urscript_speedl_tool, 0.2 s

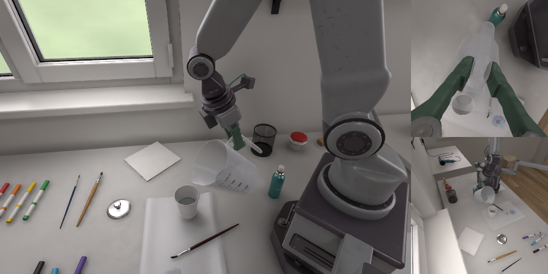R 73 329 421, 37 92 15, 36 1 -93, 16. Camera 560, 0 61 80, 100 0 0

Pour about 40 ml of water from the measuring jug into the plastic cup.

speedl(in_tool([-0.042, -0.001, -0.017, 0.00, 0.48, -0.04]), a=5)
rq_move(254)
